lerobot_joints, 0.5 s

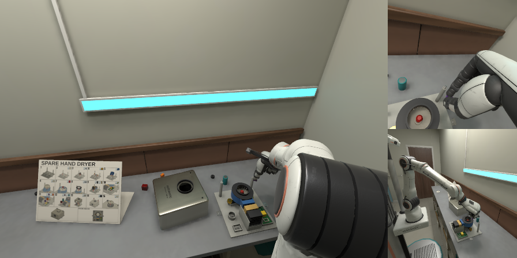R joints 40 4 118 21 23 -22, 548 -318 191, 18 14 -97, 73 -68 4, 0, tips 22 55 176, 23 78 178, 9 65 90, -15 60 80, -31 59 72. Torso joints 541. Base. Camera 30 133 776, 86 -21 -47, -24 -97 0
{"j1.pos": 40.3, "j2.pos": 3.8, "j3.pos": 118.3, "j4.pos": 21.4, "j5.pos": 22.7, "j6.pos": -21.7, "grip.pos": 0, "thumb_x.pos": 21.7, "thumb_y.pos": 54.6, "thumb_z.pos": 176.1, "index_x.pos": 23.0, "index_y.pos": 77.8, "index_z.pos": 178.1, "middle_x.pos": 9.3, "middle_y.pos": 64.5, "middle_z.pos": 89.6, "ring_x.pos": -14.6, "ring_y.pos": 60.3, "ring_z.pos": 79.5, "little_x.pos": -31.2, "little_y.pos": 59.1, "little_z.pos": 72.3, "t1.pos": 540.9, "forward.pos": 0.0, "left.pos": 0.0, "turn_left.pos": 0.0}

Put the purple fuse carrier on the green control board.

{"j1.pos": 52.6, "j2.pos": 2.6, "j3.pos": 120.3, "j4.pos": 40.0, "j5.pos": 41.9, "j6.pos": -69.4, "grip.pos": 0, "thumb_x.pos": 23.8, "thumb_y.pos": 78.4, "thumb_z.pos": 166.6, "index_x.pos": 27.2, "index_y.pos": 54.1, "index_z.pos": 168.5, "middle_x.pos": 9.3, "middle_y.pos": 64.4, "middle_z.pos": 89.3, "ring_x.pos": -14.9, "ring_y.pos": 60.7, "ring_z.pos": 79.1, "little_x.pos": -30.6, "little_y.pos": 59.0, "little_z.pos": 72.3, "t1.pos": 540.8, "forward.pos": 0.2, "left.pos": 0.0, "turn_left.pos": 0.0}
